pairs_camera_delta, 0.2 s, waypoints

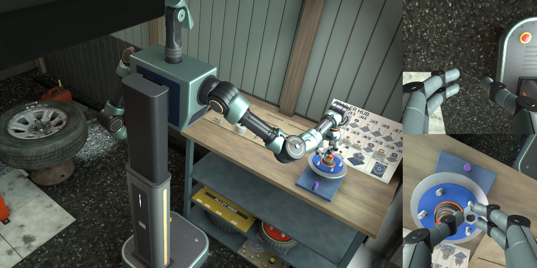R 568 90 1548, -6 79 61, -98 -16 11, 10, tips 0 -15 145, 12 12 146, -12 13 146. L -389 219 2007, -17 73 66, 72 55 -43, 30, tips 0 24 145, 12 -23 147, -12 -23 147. Base. Camera 2028, 6 -78 -62

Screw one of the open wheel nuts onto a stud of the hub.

R: position x=-2 y=-2 z=+0 rotation rx=-0.1 ry=+0.1 rz=-0.1 grip=-10 thumb thumb_x=+0 thumb_y=+7 thumb_z=-2 index index_x=+0 index_y=-5 index_z=-2 middle middle_x=+0 middle_y=-5 middle_z=-2 | L: position x=-1 y=+0 z=+1 rotation rx=+0.0 ry=+0.1 rz=-0.1 grip=+1 thumb thumb_x=+0 thumb_y=+0 thumb_z=+0 index index_x=+0 index_y=+0 index_z=+0 middle middle_x=+0 middle_y=+0 middle_z=+0
